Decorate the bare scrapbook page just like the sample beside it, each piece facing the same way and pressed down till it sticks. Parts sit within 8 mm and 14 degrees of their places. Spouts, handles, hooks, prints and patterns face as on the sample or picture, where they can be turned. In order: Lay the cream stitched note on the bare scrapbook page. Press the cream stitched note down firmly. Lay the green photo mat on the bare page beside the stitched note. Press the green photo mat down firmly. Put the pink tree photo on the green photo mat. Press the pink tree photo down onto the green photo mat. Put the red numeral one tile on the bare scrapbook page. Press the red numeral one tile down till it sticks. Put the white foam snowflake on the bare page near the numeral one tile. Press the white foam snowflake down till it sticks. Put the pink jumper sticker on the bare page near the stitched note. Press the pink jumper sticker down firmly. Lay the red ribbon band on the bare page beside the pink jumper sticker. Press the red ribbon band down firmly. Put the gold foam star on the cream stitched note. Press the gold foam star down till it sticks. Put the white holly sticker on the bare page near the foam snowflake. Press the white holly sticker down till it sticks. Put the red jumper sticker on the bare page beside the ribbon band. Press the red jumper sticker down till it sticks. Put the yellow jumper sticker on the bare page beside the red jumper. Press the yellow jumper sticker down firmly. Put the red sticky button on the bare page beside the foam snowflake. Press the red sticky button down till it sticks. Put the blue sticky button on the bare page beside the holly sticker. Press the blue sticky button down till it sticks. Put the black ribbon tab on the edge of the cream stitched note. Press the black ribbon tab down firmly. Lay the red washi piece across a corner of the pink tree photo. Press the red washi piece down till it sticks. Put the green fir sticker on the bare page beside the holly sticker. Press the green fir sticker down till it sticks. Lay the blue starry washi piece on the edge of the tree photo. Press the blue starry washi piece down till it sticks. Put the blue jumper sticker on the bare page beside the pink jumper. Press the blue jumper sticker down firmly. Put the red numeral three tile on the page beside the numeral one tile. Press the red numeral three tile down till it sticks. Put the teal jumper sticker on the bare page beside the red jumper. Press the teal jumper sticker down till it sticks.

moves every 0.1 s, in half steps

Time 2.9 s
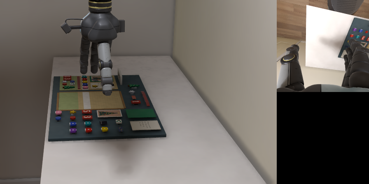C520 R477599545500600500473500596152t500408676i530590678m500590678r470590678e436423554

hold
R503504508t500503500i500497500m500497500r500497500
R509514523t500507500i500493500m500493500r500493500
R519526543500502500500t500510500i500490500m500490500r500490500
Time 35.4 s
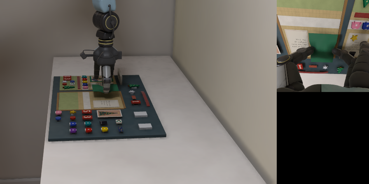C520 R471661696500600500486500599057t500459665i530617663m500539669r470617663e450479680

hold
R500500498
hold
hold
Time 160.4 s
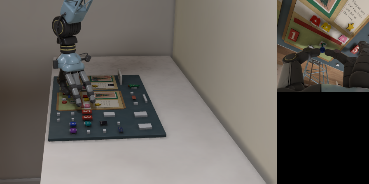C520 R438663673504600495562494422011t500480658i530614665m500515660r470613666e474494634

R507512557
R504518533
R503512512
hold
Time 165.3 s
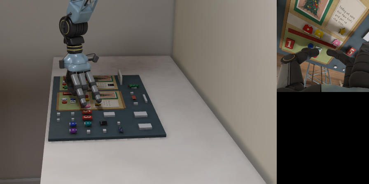C520 R445663673504600494555493417021t500477658i530622659m500521660r470618663e475492630

R556498402502524502500i500505496m500502500r500505496
R558500402502524500500i500503497r500505496e511484399
R558500402502526500500e504490400
R557502400502526500500r500502498e501484411
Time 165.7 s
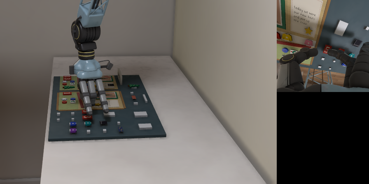C520 R459662649502600495537495407027t500474658i530623659m500524660r470623659e477488608

R556500402502524500500i500503497r500502498e496486417
R558500406500524500500e495484427
R551506414500522500500r500503497e493492439
R538510436502516500500
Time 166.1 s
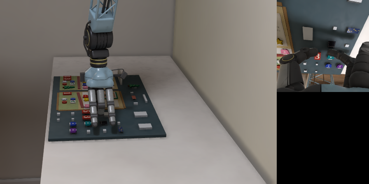C520 R469663631501600496521496402027t500473658i530622659m500524660r470622659e476485592

R525514461502510500500
R512508481
hold
R500500500498500500500r500504496
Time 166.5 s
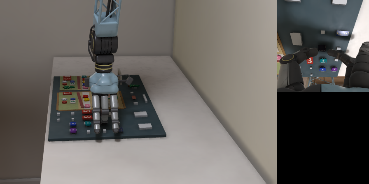C520 R474665623500600497515497401027t500473658i530622659m500524660r470622659e476486588

hold
hold
R498508502
R498514502
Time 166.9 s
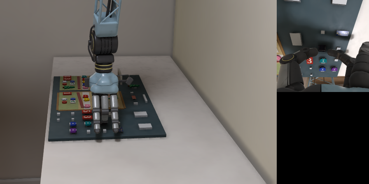C520 R474665623500600496515496401027t500473658i530622659m500524660r470622659e476487589

R498518502
R500516502
R500510500
hold
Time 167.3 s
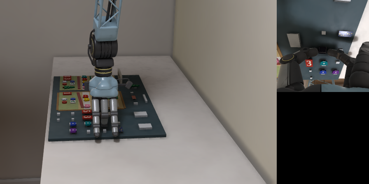C520 R474669623500600496515496401027t500473658i530622659m500524660r470622659e476490589

R500500500
Rt500502500i500503498m500498500r500502498
Rt500505500m500495500
hold
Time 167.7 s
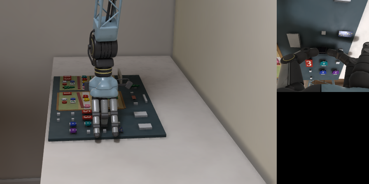C520 R474669623500600496515496401022t500476658i530624658m500521660r470621660e476490589

Rt500504500m500495500r500503497
Rt500503500m500496500
Rt500503500
Rt500499500m500498499
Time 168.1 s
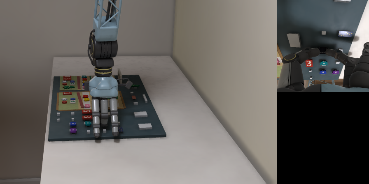C520 R474668623500600496515496401016t500479658i530625657m500518661r470620661e476490589

Rt500500499i500495504m500497498r500501499
Ri500493506r500499501
Rt500502499i500492506m500496499r500497502
Ri500493506r500498502
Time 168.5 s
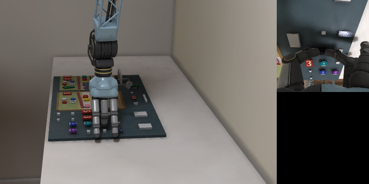C520 R474669623500600496515496401012t500479657i530617663m500515659r470617663e476490589

Ri500493505r500498502
Rt500502500i500493505m500498500r500496503
Rm500499500r500498501
R500496500m500501500
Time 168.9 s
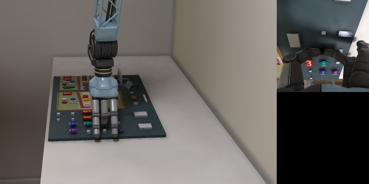C520 R474669623500600496515496401009t500481657i530610668m500513659r470611668e476490589

R500492502i500501500m500499500r500505496
R501480506i500503498m500501500r500507494
R504472519i500504497m500502500r500509493
R508474549i500505496
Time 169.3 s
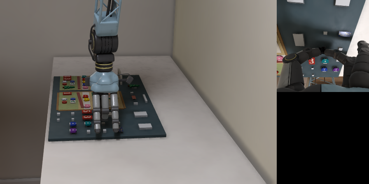C520 R475664626501600496515496401010t500481657i530613666m500515659r470614666e476486591

R512482580i500505496r500508493e504488565
R518492601i500505496r500507494e505500577
R519498609i500504497e503506577
R518500611
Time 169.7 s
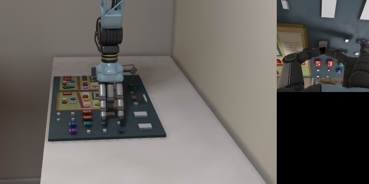C520 R478662648500600496515496401011t500481657i530619662m500516659r470617664e477485606

R519500609
R517502609m500499500
R516506599i500499501r500503497
R514514570i500498502
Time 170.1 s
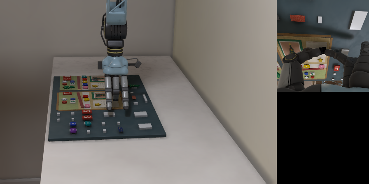C520 R482663671500600496515496401011t500481657i530619661m500515659r470617664e477490620

R507518543
R504512517i500499501
R501504504m500501500r500506495
Ri500501499
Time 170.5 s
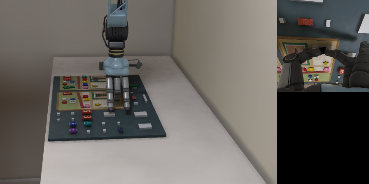C520 R483666674500600496515496401011t500481657i530618663m500515659r470616664e476494623

Ri500502498
R500500500r500505495
R500506500500502500500m500499500r500504496
R500512500i500499500r500504497
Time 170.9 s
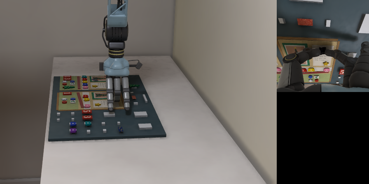C520 R483667674500600496514496401011t500481657i530620661m500516659r470617664e476495623

R500514500i500499501
R500512500i500499501r500505496
R500508498t500499500i500501499m500502500
Rt500495501i500503497m500506501r500504496
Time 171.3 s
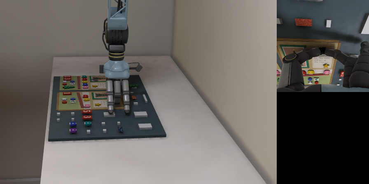C520 R483669674500600496514496401012t500481657i530619661m500516659r470621660e476497624

Rt500493501i500506495m500508501r500504497
Rm500507500r500504497
Rt500496500m500504500r500503497
hold
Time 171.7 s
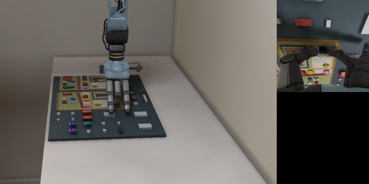C520 R483669674500600496514496401025t500475658i530625657m500523660r470624657e476497624

Rr500501499
Rr500503497
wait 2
R500496500
R500494500t500502500m500498500r500502498
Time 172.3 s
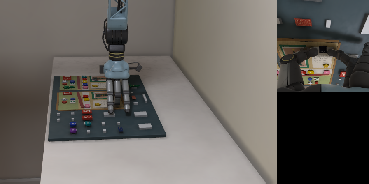C520 R483669674500600496514496401027t500474658i530625657m500524660r470622659e476497624

R500494500498500500500t500505500m500495500
R500496500496500500500t500505500
R502494500494500499500t500504500m500495500r500503497
R502494498494500499500t500503500m500495500
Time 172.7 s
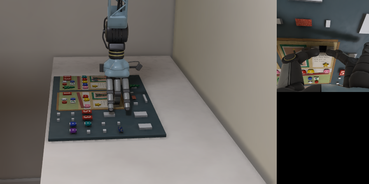C520 R483668674501600494514494401018t500478658i530625657m500520660r470621660e476496625

Rt500503500m500495500
R500502500t500503500m500495500
Rt500504500m500495500
R500502500t500504500m500495500
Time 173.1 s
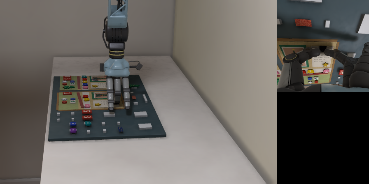C520 R483667674501600492514492401008t500481658i530625657m500513660r470621661e476496626

R500502500t500504500m500495500
Rt500505500m500495500
R500504500t500505500
Rt500505500
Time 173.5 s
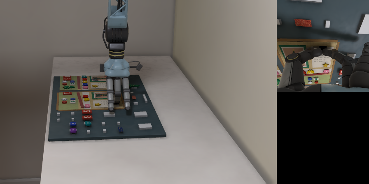C520 R483668674501600492514492401000t500485658i530625657m500508660r470621661e476497626

Rt500505500
R500504500t500500499i500498501m500498499r500503497
R500510500t500500499i500497503r500503498
R498516500i500497503r500502498
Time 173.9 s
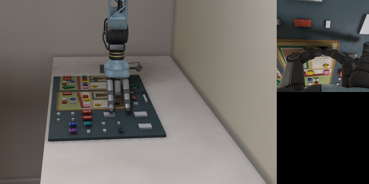C520 R483669674501600492514492401000t500488659i530624658m500508661r470620661e476498626

R498520500
R498526500t500500501i500499501r500499500
R498526498r500498501
hold
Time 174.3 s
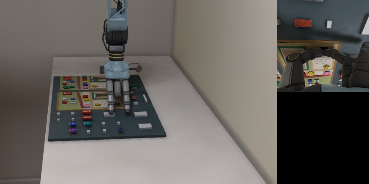C520 R483670675501600493514493401000t500489655i530622659m500508658r470621660e476499627

hold
R499508496t500499503m500498502r500501500
R500492496t500497503i500501499m500501502r500502499
R506478501t500493502i500502498m500507501r500503497
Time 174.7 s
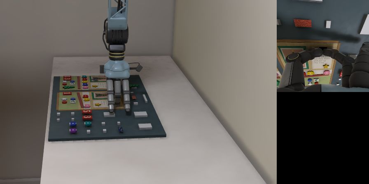C520 R483669674501600493514493401000t500487657i530622659m500509660r470622660e476498626

R513468510500500500500t500489502m500512500r500503497
R524472521502500500500t500488501i500504497m500514500
R537484531t500487502m500513501
R540494533502500500500t500489500i500502498m500511500
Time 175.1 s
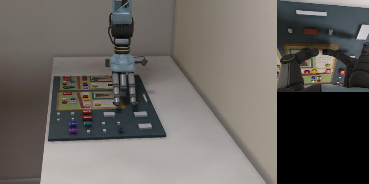C520 R488664678501600493514493401023t500476658i530624658m500523660r470624657e476496625

R540498535504500500500
R540500535
R540502535504500500500
R535504530t500499500
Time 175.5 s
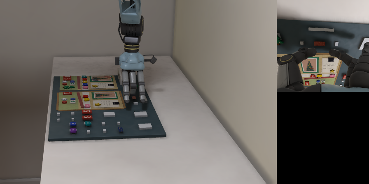C520 R498664687500600496514496401037t500469658i530625657m500529660r470624657e476501624

R526506521
R515504512
R503502504502500498500
hold
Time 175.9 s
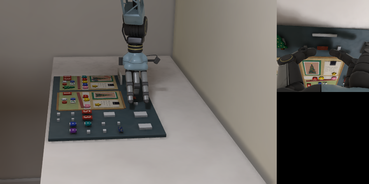C520 R500665689500600497514497401038t500468658i530625657m500529660r470624657e476504625

hold
R500506500
R500516500
R498520500
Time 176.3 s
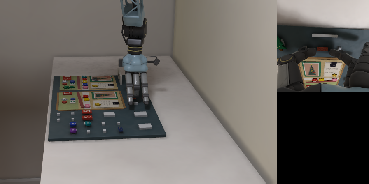C520 R500666689500600497514497401038t500468658i530625657m500529660r470624657e476505625

R498516498
R500508498
hold
R500500500
Rt500503500m500498500
Rt500506500m500495500
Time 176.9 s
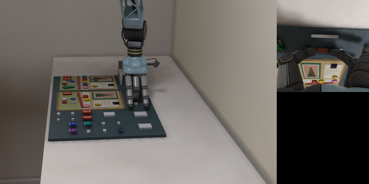C520 R500668689501600497514497401037t500469658i530625657m500529660r470624657e476507626

hold
Rm500495500
Rt500500499i500499501m500499499r500500501
Rt500499499i500496503m500499499r500496503
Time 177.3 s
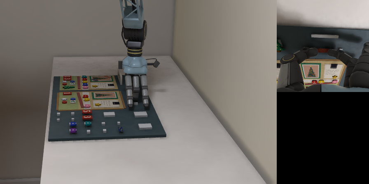C520 R500668689501600497514497401027t500473658i530624657m500524660r470624657e476507626

Rt500500499i500495505m500499500r500494505
R500500500500498500500t500502500i500502499m500498501r500501499
Rt500501500i500503498m500499500r500503498
Rt500501500i500499500m500499500r500500501
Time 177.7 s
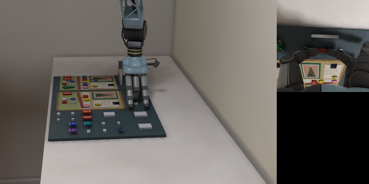C520 R500668689501600497515497401026t500473657i530623659m500523660r470622659e476507626

Rt500502500i500501499r500501499
Rt500501500i500499500m500498500r500499500
R500496500i500498502r500499500
R500492500i500502499m500500501r500504496
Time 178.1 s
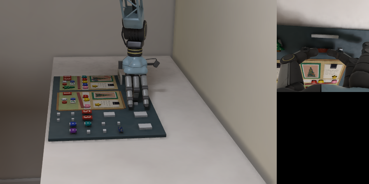C520 R500668689501600497515497401024t500475657i530622659m500522660r470620661e476507625

R498480502500498500500t500501500
R494472503500494500500
R485474508500486500500i500501499
R472484515500478500500r500503497
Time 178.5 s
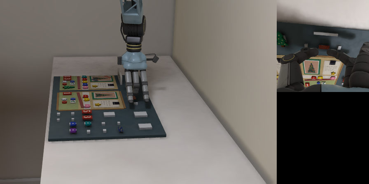C520 R499663690501600497520497402023t500475658i530623658m500522660r470619662e476503625

R465492520500470500500
R461496521500464500500
R459498523500462500500r500507494
R459500523500462500500
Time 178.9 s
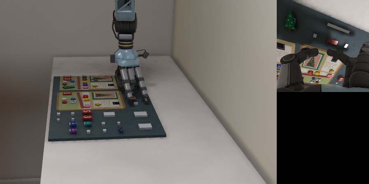C520 R491662695502600497544497410023t500475658i530623658m500522660r470618663e476500629

R457500523500464500500r500507493
R457500523500464500500r500503497
R461502521500466500500r500502498
R465506520500468502500r500503498
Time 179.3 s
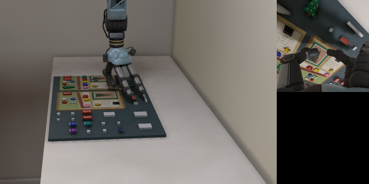C520 R482662700503600498567496426023t500475658i530623658m500522660r470622660e474499634

R474512513500476502500r500504496
R485518508500486500500r500502498
hold
R498504502
